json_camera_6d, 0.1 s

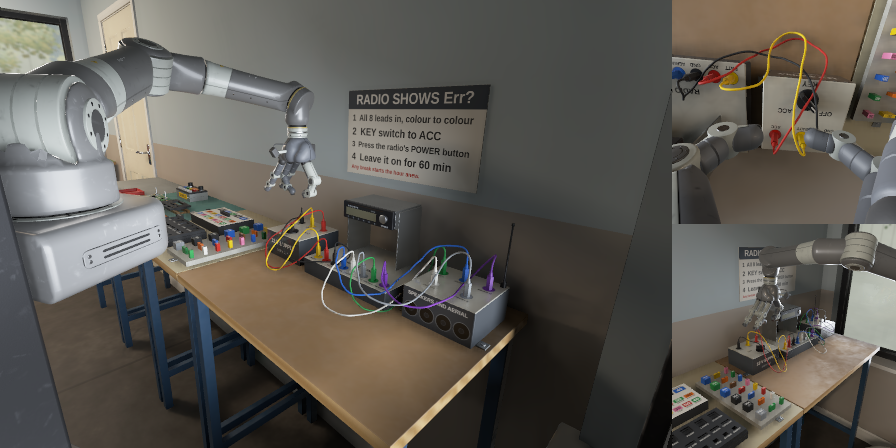R -115 -90 1123, -1 95 30, -71 -21 67, 41, tips 0 -33 158, 30 121 160, 0 31 160, -30 122 159. Base. Camera 1323, 1 -96 -29
{"arm": {"position": [-0.115, -0.090, 1.123], "rotation": [-0.699, 0.208, -0.684, -0.715, -0.215, 0.666], "gripper": 0.041, "thumb": [0.000, -0.033, 0.158], "index": [0.030, 0.121, 0.160], "middle": [0.000, 0.031, 0.160], "ring": [-0.030, 0.122, 0.159]}, "base": [0.000, 0.000, 0.000]}

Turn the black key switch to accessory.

{"arm": {"position": [-0.113, -0.095, 1.166], "rotation": [-0.718, 0.202, -0.666, -0.696, -0.220, 0.683], "gripper": 0.040, "thumb": [0.000, -0.033, 0.158], "index": [0.030, 0.126, 0.156], "middle": [0.000, 0.031, 0.160], "ring": [-0.030, 0.125, 0.156]}, "base": [0.000, 0.000, 0.000]}
